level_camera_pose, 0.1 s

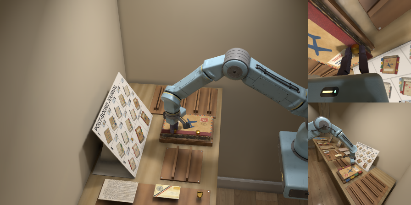R 24 1175 1320, -1 100 0, -63 -1 -77, 19. Base. Camera 1240, -3 61 79, 100 5 0
R506794580499600500437499423019 B500500500

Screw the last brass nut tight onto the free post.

R505794581500600499407499464000
